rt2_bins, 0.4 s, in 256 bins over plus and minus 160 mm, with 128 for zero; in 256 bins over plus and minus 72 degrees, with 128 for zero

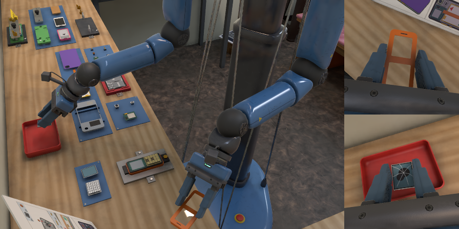R 499 -456 75, 58 -49 -65, -65 -76 0, 35. L 533 128 113, 76 -3 -65, -3 -100 1, 47. Base. Camera 933 339 796, -63 -42 -66, -56 83 1

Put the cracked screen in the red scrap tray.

0 133 104 115 129 128 126 166 128 128 128 128 128 128 154 128 128 128
